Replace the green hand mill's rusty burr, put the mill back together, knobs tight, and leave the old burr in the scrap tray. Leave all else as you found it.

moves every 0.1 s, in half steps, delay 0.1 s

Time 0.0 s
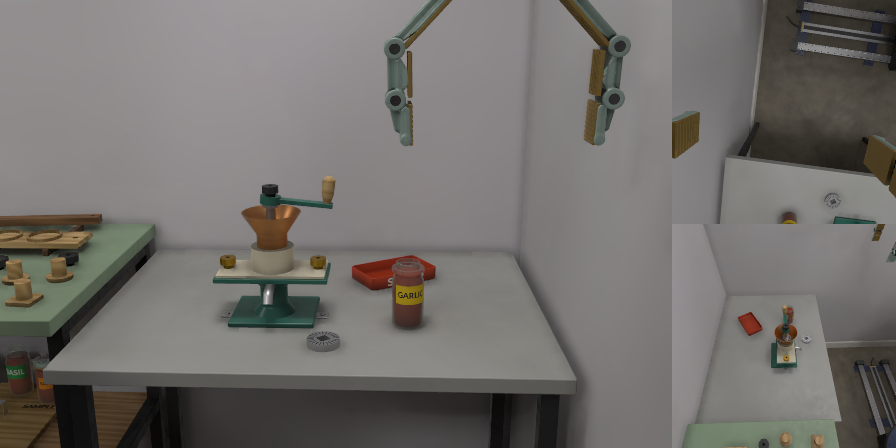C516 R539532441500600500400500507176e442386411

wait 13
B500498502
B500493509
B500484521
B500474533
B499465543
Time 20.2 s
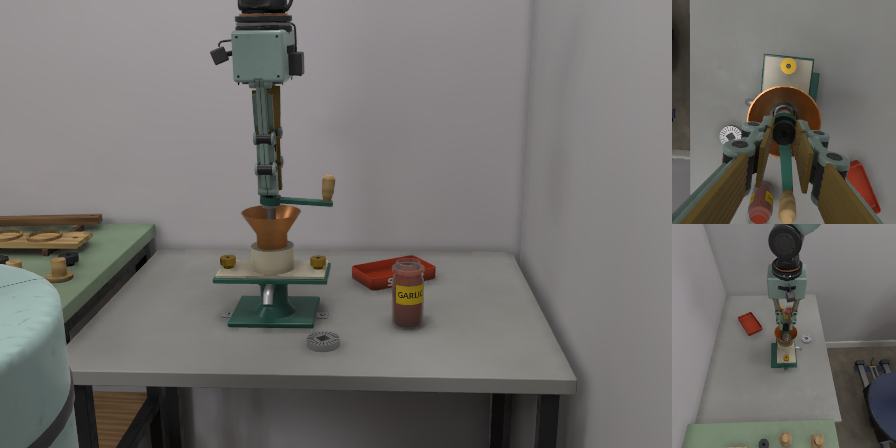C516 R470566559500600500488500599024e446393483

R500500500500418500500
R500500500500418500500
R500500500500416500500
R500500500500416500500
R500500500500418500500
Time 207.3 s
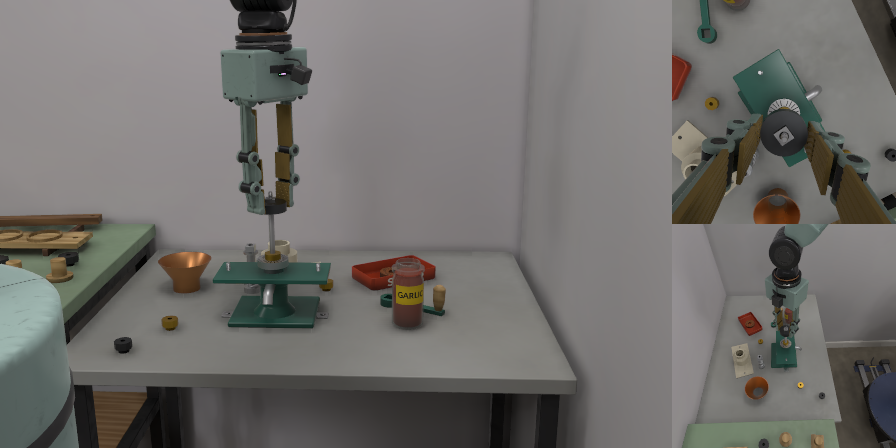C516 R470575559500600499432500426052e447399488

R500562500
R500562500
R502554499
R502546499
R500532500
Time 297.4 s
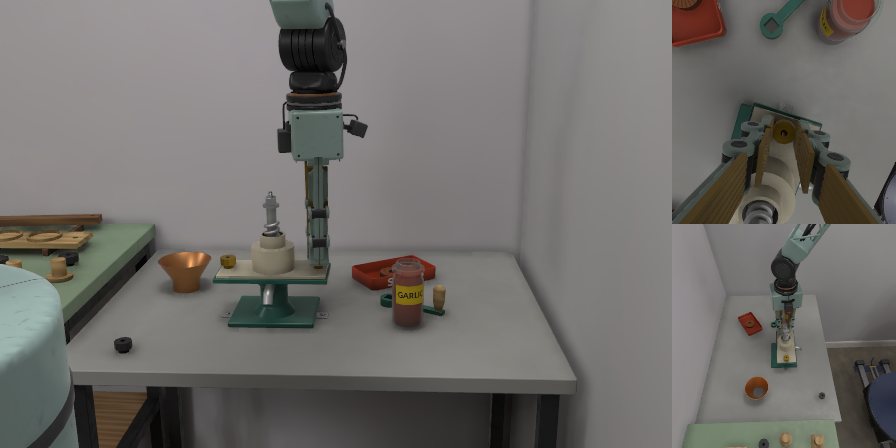C516 R489596557500600500495500400026e463415495

R500502500500582500500
R500502500500584500500
R500502500500584500500
R500502500500584500500
R500502500500582500500
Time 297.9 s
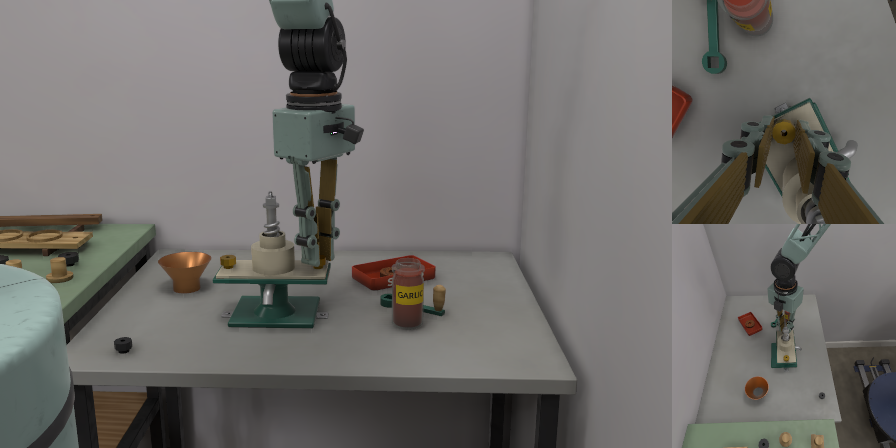C516 R489596557500600500421500439026e463415495

R500502500500582500500
R500502500500584500500
R500502500500584500500
R500502500500582500500
R500502500502582499500
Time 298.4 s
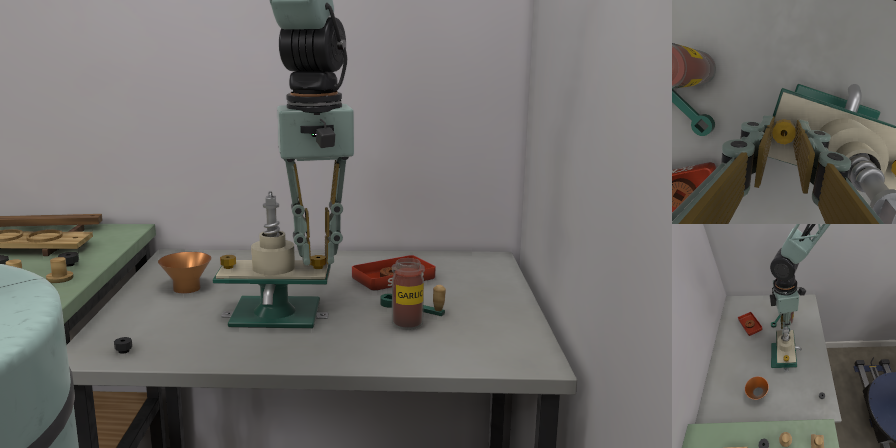C516 R490596557500600499400500505026e463415495

R500502500502582499500
R500502500500584500500
R500502500500584500500
R500502500500584500500
R500502500500582500500
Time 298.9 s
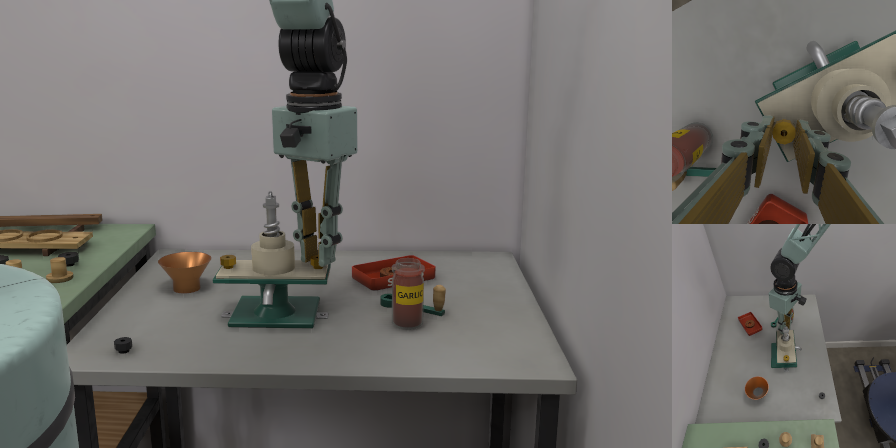C516 R490596557501600500433500574026e463415495

R500502500500582500500
R500502500500584500500
R500502500500584500500
R500502500501582502500
R500502500501582502500
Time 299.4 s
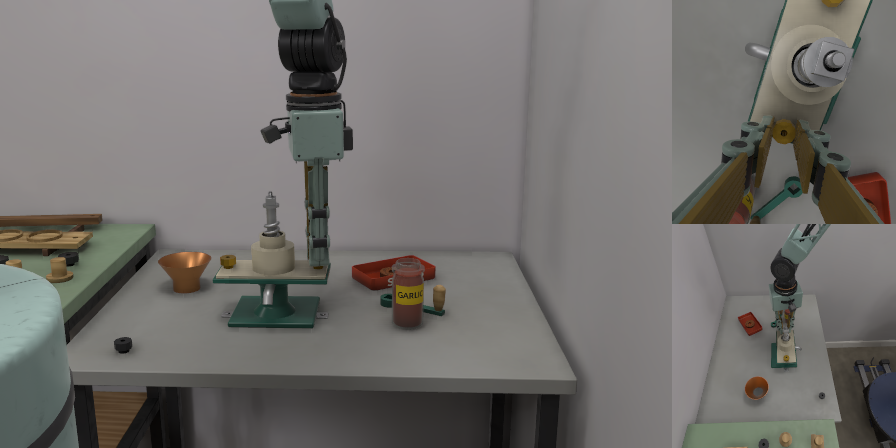C516 R490596557500600500504500600026e463415495

R500502500500584500500
R500502500500584500500
R500502500502582499500
R500502500503582501500
R500502500500584500500
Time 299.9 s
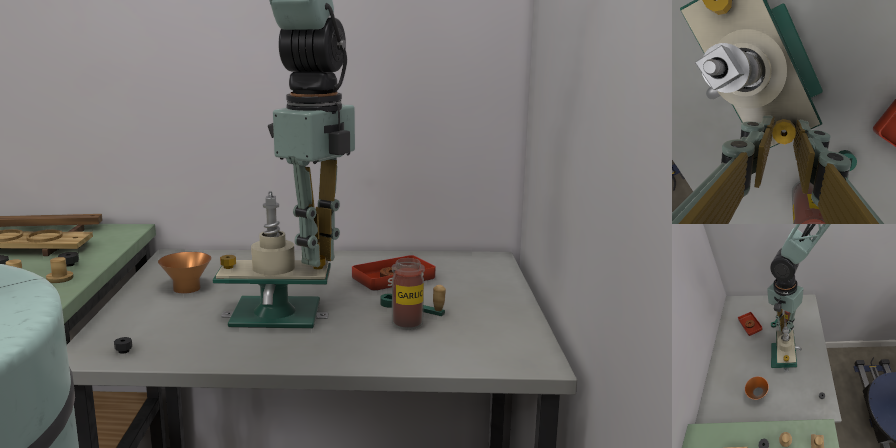C516 R490596557500600500573500568026e463415495

R500502500500584500500
R500502500500582500500
R500502500501584502500
R500502500502584499500
R500502500500572500500
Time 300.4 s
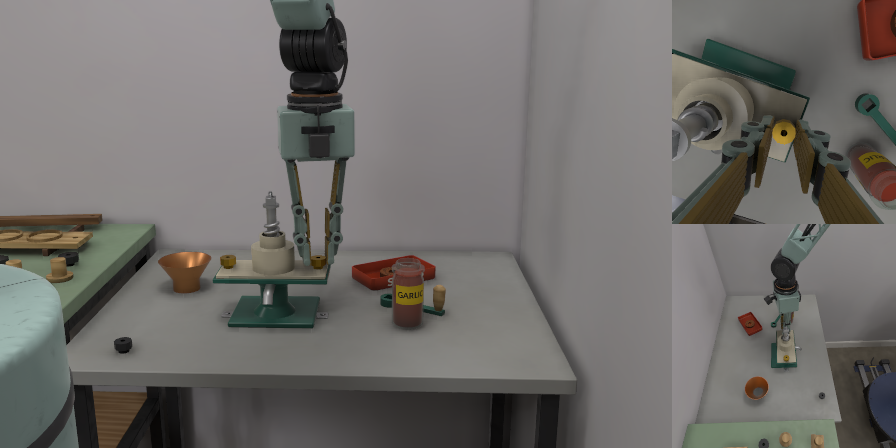C516 R490597557500600500600500496025e463415495

R500502500500542500500
hold
hold
R500500500500498500511
hold
hold
